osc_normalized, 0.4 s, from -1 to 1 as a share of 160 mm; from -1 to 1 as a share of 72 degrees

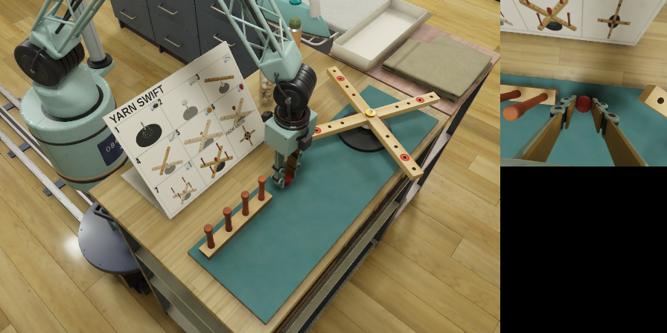R 767 31 57, 0 0 -100, 35 94 0, 40. Base. Camera 950 -652 995, -25 56 -79, 92 40 0

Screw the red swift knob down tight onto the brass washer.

[0.000, 0.000, 0.018, 0.000, 0.000, 0.000, 0.62, 0.000, 0.000, 0.000]
